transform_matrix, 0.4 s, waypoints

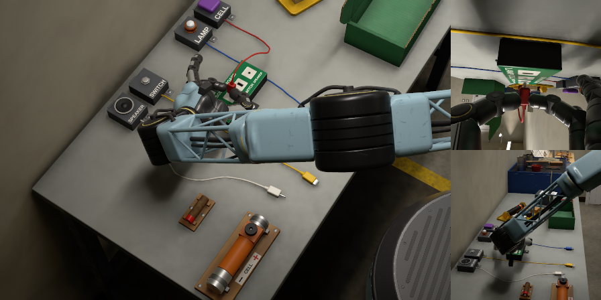R 737 61 65, -11 -86 -50, 99 -11 -1, 9, tips 0 -19 157, 30 92 177, 0 14 161, -30 93 177. Camera 338 885 1456, 22 -43 -88, -91 -41 -3
matrix: 0.047 0.993 -0.105 0.737 0.503 -0.114 -0.857 0.061 -0.863 -0.013 -0.505 0.065; gripper: 0.009; thumb: 0.000 -0.019 0.157; index: 0.030 0.092 0.177; middle: 0.000 0.014 0.161; ring: -0.030 0.093 0.177

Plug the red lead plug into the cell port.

matrix: 0.061 0.993 -0.097 0.737 0.505 -0.114 -0.856 0.061 -0.861 0.003 -0.509 0.055; gripper: 0.000; thumb: 0.000 -0.012 0.153; index: 0.030 0.094 0.177; middle: 0.000 0.003 0.155; ring: -0.030 0.094 0.176
